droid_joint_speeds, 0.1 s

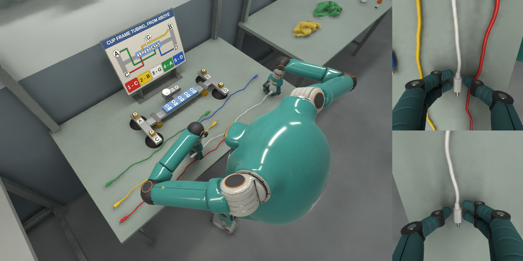R joints -36 66 30 120 70 -85 19, 184 -536 17, 1 -4 -100, 98 -21 2, 19, tips 0 -19 145, 12 16 146, -12 16 146. L joints 62 39 -65 123 64 -98 78, 314 74 17, 2 1 -100, -97 22 -2, 17, tips 0 18 145, 12 -16 147, -12 -16 147. Torso joints 482. Base. Camera 23 478 1040, 30 -43 -85, -81 -58 1

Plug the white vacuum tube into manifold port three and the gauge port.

[0.00, 0.00, 0.00, 0.00, 0.00, 0.00, 0.00, 0.91, 0.000, 0.017, 0.002, 0.000, -0.020, -0.002, 0.000, -0.012, 0.000, -0.01, 0.02, 0.00, 0.01, 0.00, 0.01, -0.01, 1.00, 0.000, 0.000, 0.000, 0.000, 0.000, 0.000, 0.000, 0.014, -0.002, 0.000, 0.000, 0.000, 0.00]
